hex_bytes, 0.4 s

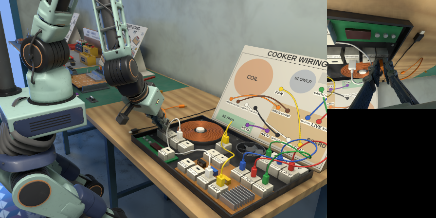R -3 396 849, 35 76 55, -84 1 54, 11. Base. Camera 1257, 0 38 93, 100 0 0

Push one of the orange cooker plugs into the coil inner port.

800800800800800800FFF800800800
